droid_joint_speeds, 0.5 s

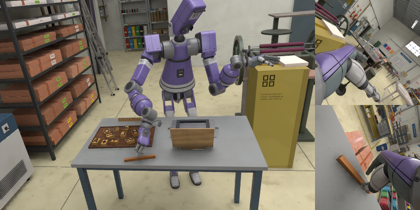R joints 63 35 -47 67 9 -60 25, 622 -363 42, -2 -50 -87, 100 -2 -1, 15, tips 15 26 124, 15 68 126, 6 43 74, -10 40 66. L joints 35 7 20 132 119 79 -68, 389 509 387, 71 69 -14, 69 -72 -6, 96, tips 15 12 123, 21 -106 124, 4 -106 125, -13 -107 122. Torso joints 466. Base. Camera 1723 -324 820, -91 7 -42, 12 99 -9

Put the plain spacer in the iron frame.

[-0.01, -0.05, -0.01, -0.08, -0.08, 0.05, 0.06, 0.84, 0.000, 0.000, 0.000, 0.000, 0.000, 0.000, 0.000, 0.000, 0.000, 0.000, 0.000, 0.000, 0.00, 0.00, 0.00, 0.00, 0.00, 0.00, 0.00, 0.00, 0.000, 0.000, 0.000, 0.000, 0.000, 0.000, 0.000, 0.000, 0.000, 0.000, 0.000, 0.000, 0.000, 0.000, 0.000, 0.000]
